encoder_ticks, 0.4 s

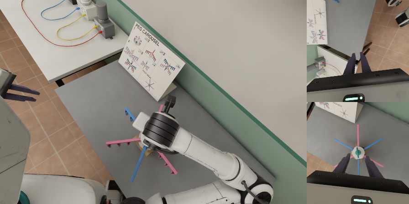R joints 111 75 -68 140 -70 109 95, 308 -294 294, 29 -6 -96, -47 -88 -8, 60. L joints 102 63 -81 127 -89 82 -49, 438 196 250, 37 -21 -90, -83 37 -43, 19. Torso joints 354. Base. Camera 134 -224 832, 49 -11 -86, 3 -99 14
3310,2904,1275,3635,1248,3288,3131,60,3207,2763,1129,3488,1039,2981,1488,19,354,0,0,2048

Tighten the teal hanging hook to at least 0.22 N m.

3332,2920,1301,3682,1250,3283,3155,60,3207,2763,1129,3488,1038,2981,1489,19,354,0,0,2048
